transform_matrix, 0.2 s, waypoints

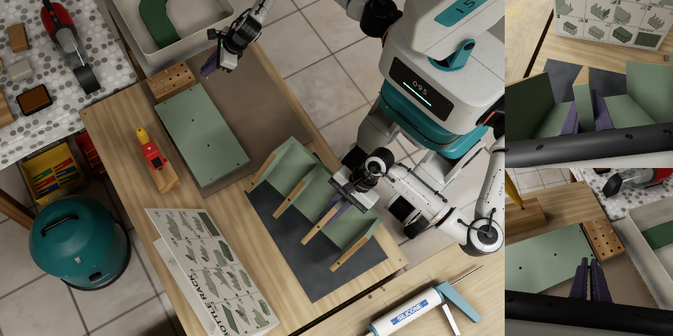R 467 -556 161, 43 -39 -81, -68 -74 0, 6. L 523 53 150, 55 -9 -83, 10 -98 17, 16. Base. Camera 937 314 1628, -22 -32 -92, -75 66 -5
right matrix: 0.598 -0.678 0.429 0.467 -0.553 -0.736 -0.392 -0.556 0.581 -0.003 -0.814 0.161; gripper: 0.006
left matrix: 0.832 0.099 0.546 0.523 0.174 -0.981 -0.086 0.053 0.527 0.167 -0.834 0.150; gripper: 0.016
base: 0.000 0.000 0.000

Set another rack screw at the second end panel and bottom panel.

right matrix: 0.657 -0.593 0.465 0.450 -0.488 -0.805 -0.337 -0.491 0.574 -0.006 -0.819 0.172; gripper: 0.000
left matrix: 0.839 0.111 0.533 0.522 0.201 -0.973 -0.113 0.051 0.506 0.202 -0.839 0.157; gripper: 0.000
